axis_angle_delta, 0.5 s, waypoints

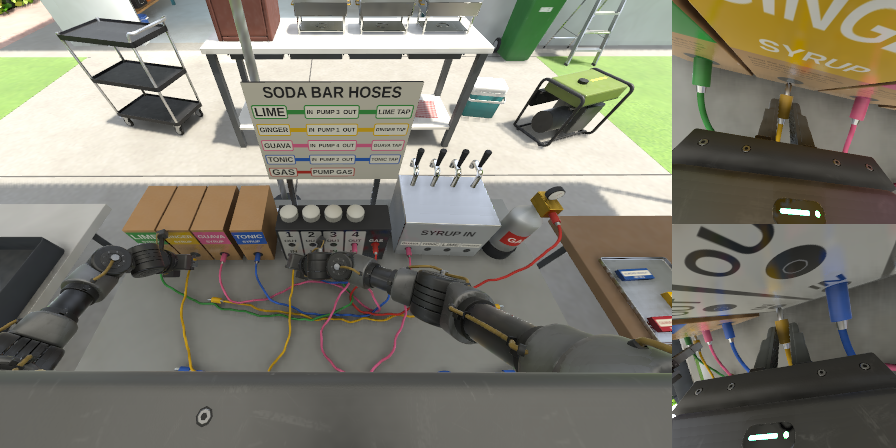R 511 146 44, 41 49 -77, 1 -85 -53, 16. L 506 505 51, 40 1 -91, 2 -100 0, 16. Base. Head 0 54. Camera 124 0 823, 58 0 -81, 0 -100 0

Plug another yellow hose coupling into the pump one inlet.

right position: 3.2 -0.2 0.0; rotation: 0.04 -0.04 -1.00 0.5; gripper: 0.0
left position: 3.0 0.0 0.0; rotation: 0.03 -1.00 0.00 1.1; gripper: 0.0
base: -0.1 0.0 0.1
